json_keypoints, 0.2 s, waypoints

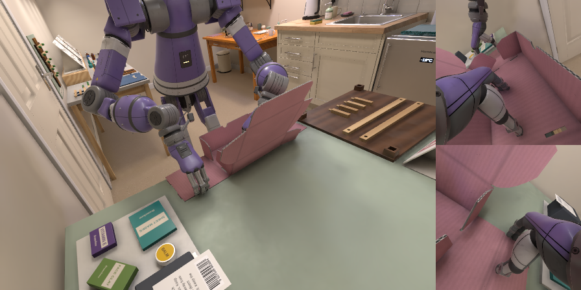R 505 -181 797, -6 -1 -100, 99 14 -6, 64, tips 15 9 125, 21 87 125, 4 88 125, -12 86 121. L 442 68 797, 1 -1 -100, -23 97 -1, 85, tips 14 1 126, 21 -95 127, 5 -103 125, -12 -101 121. Base. Camera 1016 -284 1261, -78 29 -56, 43 89 -14
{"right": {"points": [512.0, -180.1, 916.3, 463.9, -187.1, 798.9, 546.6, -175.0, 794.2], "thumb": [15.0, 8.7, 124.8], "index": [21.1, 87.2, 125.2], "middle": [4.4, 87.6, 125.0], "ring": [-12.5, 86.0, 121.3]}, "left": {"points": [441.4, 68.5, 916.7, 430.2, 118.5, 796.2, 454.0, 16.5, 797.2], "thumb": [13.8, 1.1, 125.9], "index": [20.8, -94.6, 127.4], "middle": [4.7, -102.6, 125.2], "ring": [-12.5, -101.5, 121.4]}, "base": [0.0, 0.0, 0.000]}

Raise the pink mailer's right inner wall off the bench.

{"right": {"points": [492.6, -185.8, 911.4, 449.5, -189.8, 794.1, 519.2, -182.8, 789.2], "thumb": [15.1, 8.6, 124.8], "index": [21.1, 83.8, 125.1], "middle": [3.3, 83.3, 125.0], "ring": [-12.4, 85.6, 121.2]}, "left": {"points": [441.8, 69.0, 911.1, 431.1, 112.1, 791.0, 451.9, 25.1, 791.3], "thumb": [15.0, -4.1, 126.8], "index": [20.4, -94.8, 127.5], "middle": [3.9, -101.0, 125.4], "ring": [-12.5, -100.6, 121.3]}, "base": [-0.4, 0.2, -0.001]}
